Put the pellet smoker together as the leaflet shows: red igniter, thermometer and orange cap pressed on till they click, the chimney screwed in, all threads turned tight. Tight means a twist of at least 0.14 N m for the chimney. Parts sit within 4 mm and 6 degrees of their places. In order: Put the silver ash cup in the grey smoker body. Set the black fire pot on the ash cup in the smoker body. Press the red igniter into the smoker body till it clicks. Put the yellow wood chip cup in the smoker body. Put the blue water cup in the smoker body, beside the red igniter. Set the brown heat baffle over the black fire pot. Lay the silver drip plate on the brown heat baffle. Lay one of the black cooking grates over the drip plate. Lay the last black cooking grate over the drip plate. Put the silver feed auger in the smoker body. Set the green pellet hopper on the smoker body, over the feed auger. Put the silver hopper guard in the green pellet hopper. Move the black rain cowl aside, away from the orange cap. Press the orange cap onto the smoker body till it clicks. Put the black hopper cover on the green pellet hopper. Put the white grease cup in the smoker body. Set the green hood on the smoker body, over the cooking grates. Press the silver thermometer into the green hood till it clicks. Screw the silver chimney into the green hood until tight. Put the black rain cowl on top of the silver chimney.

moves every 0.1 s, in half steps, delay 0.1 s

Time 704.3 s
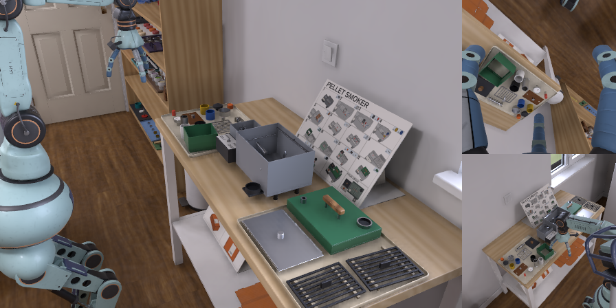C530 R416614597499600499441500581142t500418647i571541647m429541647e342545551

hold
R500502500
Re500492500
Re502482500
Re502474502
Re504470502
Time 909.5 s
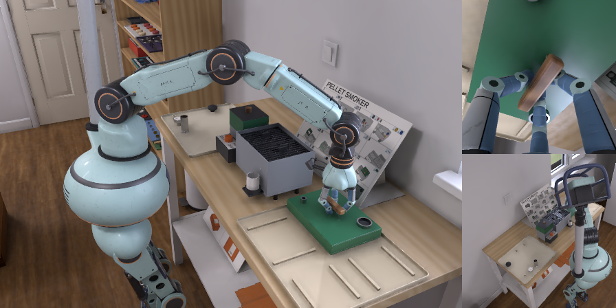C530 R575679487500600500591500541011t500483647i510507647m491507648e500580515

Ri495496500
Ri495496499
Rt500504499i495496497m506495496
Rt500510496i489493492m513491491
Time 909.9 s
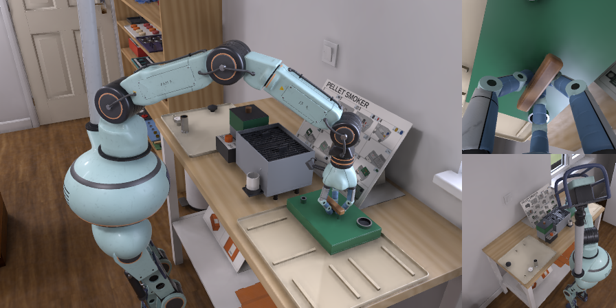C530 R575679487500600500591500541007t500483647i507505648m493505648e500580515

Rt500515493i482489487m519488486
Rt500515492i482489486m519488485
R500494500t500515493i482489487m519488486
R500480500t500514493
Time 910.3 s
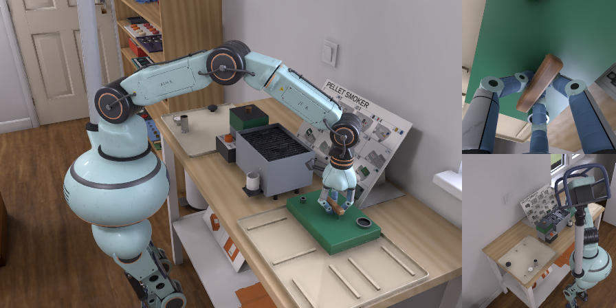C530 R574680487500600500591500541002t500486646i506503646m495503646e500580515

R500462500
R498436500
R498410500
R498388500
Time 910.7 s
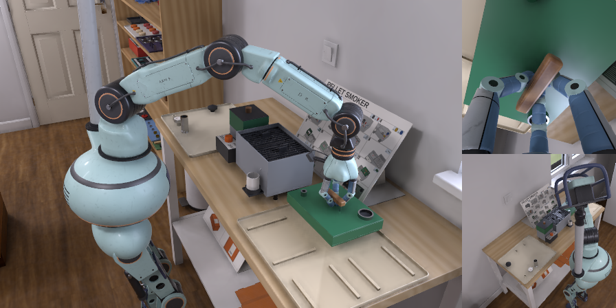C530 R575667487500600500591500541001t500486646i506503646m495503646e498573515

R496380503
R492380511
R482388527
R464408554
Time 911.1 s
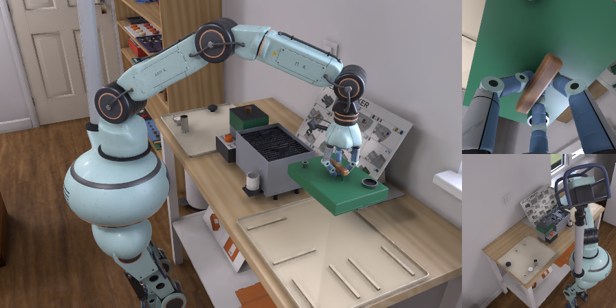C530 R573645489500600500591500541001t500486646i506503646m496502646e494566517

R448434579
R439458595
R435476598
R435486600
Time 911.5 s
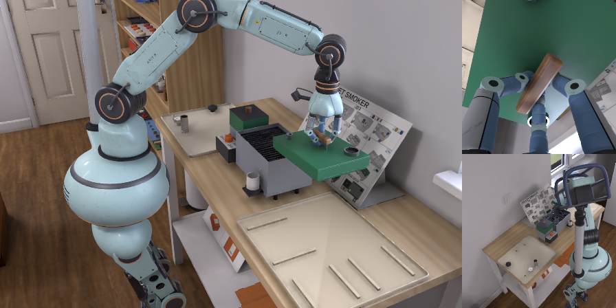C530 R562633507501600500591499541001t500486646i506502646m496502646e482549527

R435488600
R434488602
R433490600501500504500
R438496593
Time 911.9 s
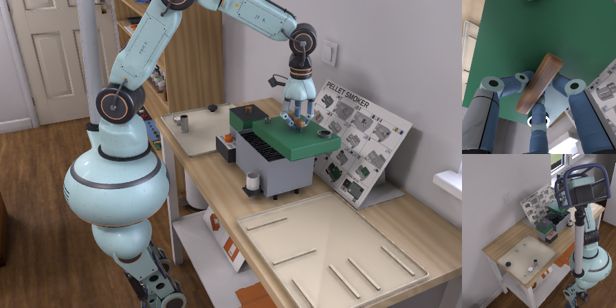C530 R548631528500600500591500541001t500486646i506502646m496502646e468537538

R447506584
R460518563
R476526538
R490518516
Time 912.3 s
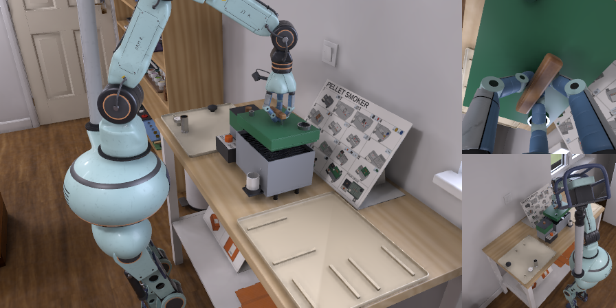C530 R538634544499600499591501541001t500486646i506502646m496502646e460532544

hold
hold
hold
R502514502506500511500
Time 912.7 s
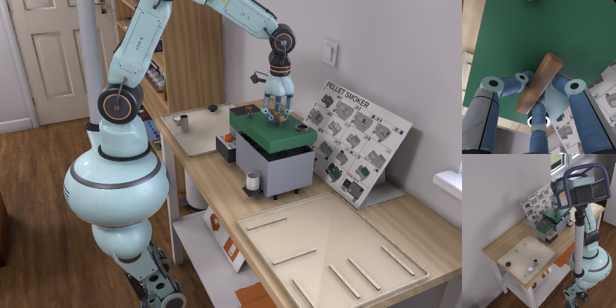C530 R537636545499600500591501541001t500486646i506502646m496502646e460532545

R505528503511502518500
R505526503508502513500
R502516500
R498506498
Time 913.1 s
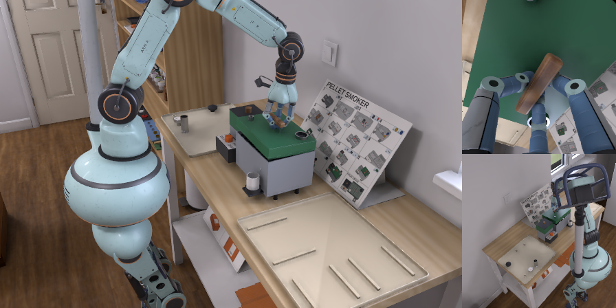C530 R538642546490599505591507540001t500486646i506502646m496502646e467536544

R500500498
R508498497
R511498494
R508500497499500496500
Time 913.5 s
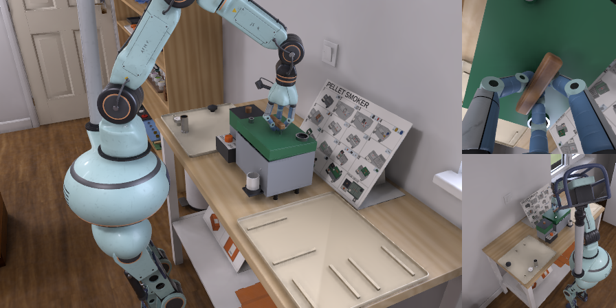C530 R538642546490599505591507540001t500486646i507502646m496502646e468537544

R502502498498500490500
R498506500498500490500
R496508501499500494500
R498504502499500496500
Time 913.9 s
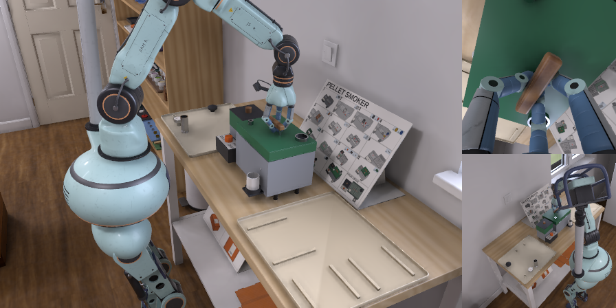C530 R537644545496600504592502540001t500486646i507501646m496501645e466536544

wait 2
R500506502i482492488m517491488
Rt500505497i492498494m507497494
Rt500489500i511508500m487508500
Rt500478501i524516501m474516501
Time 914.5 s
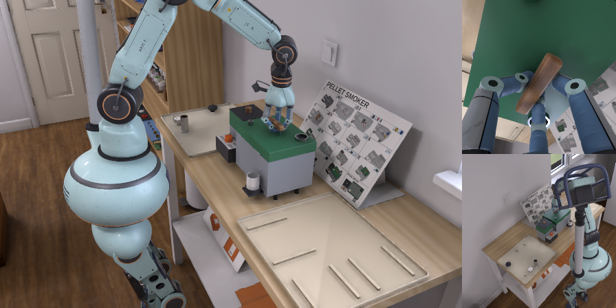C530 R537644545497600504592501540001t500486645i507502645m496502645e465535544

Rt500476502i525516502m473516502
Rt500478502m476515502
Rt500484501i510506500m481512501
Ri503502500m484510501
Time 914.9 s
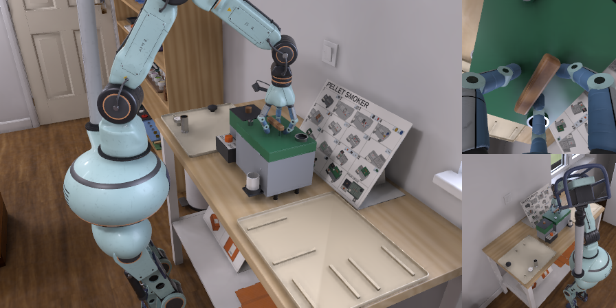C530 R537644546497600504592501540053t500462646i530517647m474515645e465535544

Rm486509502
Rt500504500i494496499m502499501
Rt500513498i486492496m514492498
Rt500520496i480488493m521487495
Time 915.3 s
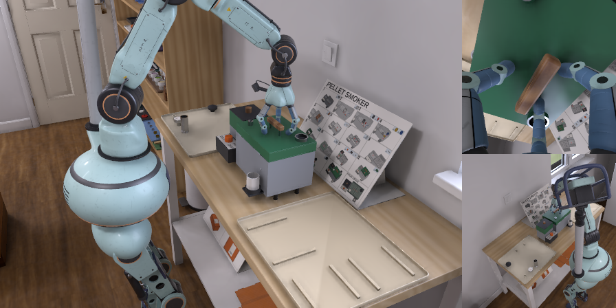C530 R538644546498600504592501540056t500460646i527515646m469518645e465535544

R498506500i484491494m520488495
R498500500t500508499i497499499m505497499
R500486500t500490503i517510505m485509505
R500474500
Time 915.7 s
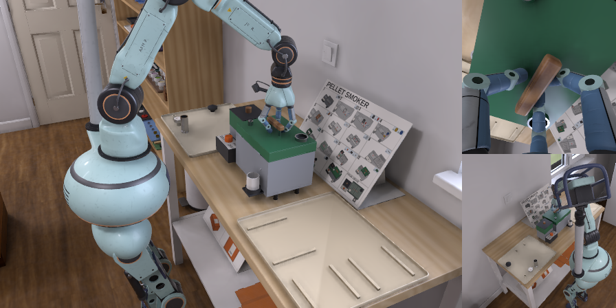C530 R537644546497600504592501540024t500474643i515509641m485509641e465535544

R500480500i514508504m486508504
R500490500
hold
R500500500
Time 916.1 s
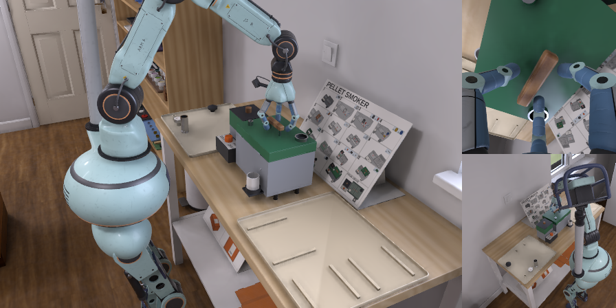C530 R537640546497600504592501540057t500463646i531518646m468518646e463534544

R500500500
R500482500
R498460500
R484440517500496500500
R462432541500490500500
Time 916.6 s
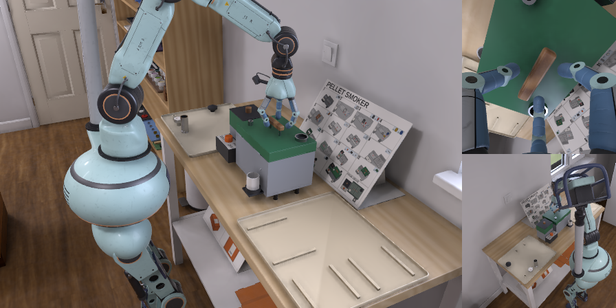C530 R537636546497600504592501540057t500463646i531518646m468518646e462533544

R440454567500486500500
R426490583500486500500
R422516592500484500500
R422528592500484500500
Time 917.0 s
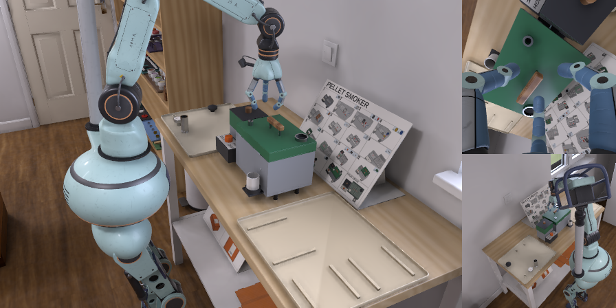C530 R526627559497600503588501548057t500463646i531518646m468518646e449528547

R420534592500482500500
R421534590502480500500
R422534592502480500500
R422532592500480500500
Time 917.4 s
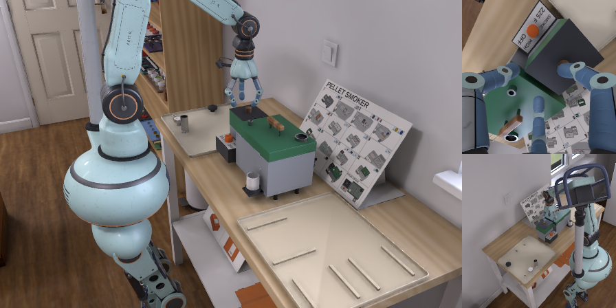C530 R509634578498600502581500559057t500463646i531518646m468518646e440525550

R420534592500478500500
R418534592502478500500
R420534592502480500500
R422534592502480500500
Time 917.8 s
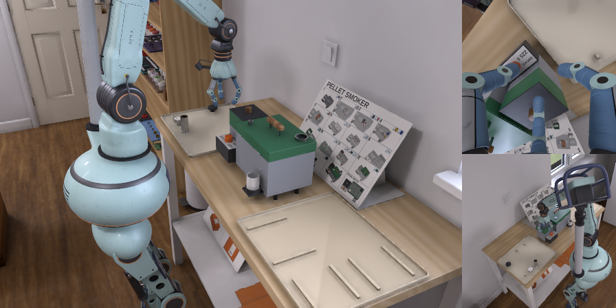C530 R491641598499600501570500571057t500463646i532518646m468518646e437525554

R422534592502478502500
R422534592502478502500
R422532592500480500500
R422532592500482500500
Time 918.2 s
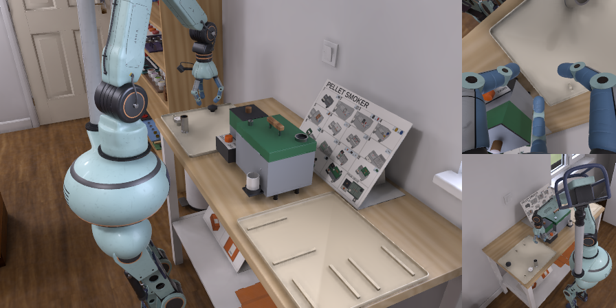C530 R474648618500600500558500581057t500463646i532518646m468518646e438527563

R422534592502482502500
R422536592502482502500
R422540592502484502500
R425546587500486500500
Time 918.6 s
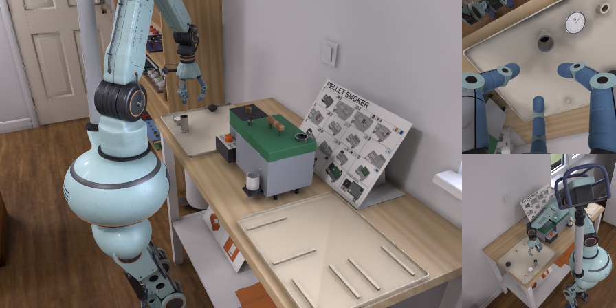C530 R457655637500600500547500588057t500463646i532518646m468518646e437532577

R442552568500488500500
R459556549502490502500
R480540526
R491518510
